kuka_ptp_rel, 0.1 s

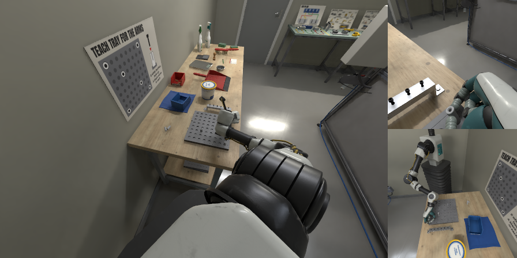R joints -16 50 92 -2 -74 145, 345 -643 923, 51 -26 -82, -45 -89 0, 2, tips 17 34 106, 18 58 108, 7 44 67, -10 41 60, -22 40 54. Torso joints 444. Base. Head -43 50. Camera 46 -58 1542, 47 -43 -77, -68 -74 0

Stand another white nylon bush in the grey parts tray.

PTP_REL {A1 -0.50, A2 0.19, A3 0.27, A4 0.06, A5 0.03, A6 0.41}
GRIP(0.0)
